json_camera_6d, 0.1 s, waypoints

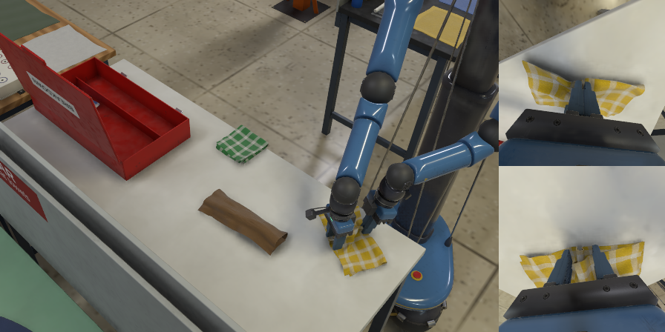R 255 222 1584, -3 69 72, -30 -69 66, 40. L 354 189 1597, -28 72 63, 29 69 -66, 5. Base. Camera 1305, 3 -69 -72
{"right": {"position": [0.255, 0.222, 1.584], "rotation": [-0.955, 0.197, -0.223, -0.297, -0.693, 0.657], "gripper": 0.040}, "left": {"position": [0.354, 0.189, 1.597], "rotation": [0.915, 0.000, 0.403, 0.291, 0.694, -0.659], "gripper": 0.005}, "base": [0.000, 0.000, 0.000]}

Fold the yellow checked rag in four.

{"right": {"position": [0.256, 0.221, 1.584], "rotation": [-0.956, 0.194, -0.222, -0.294, -0.693, 0.658], "gripper": 0.040}, "left": {"position": [0.354, 0.190, 1.597], "rotation": [0.915, 0.001, 0.403, 0.290, 0.694, -0.659], "gripper": 0.004}, "base": [0.000, 0.000, 0.000]}
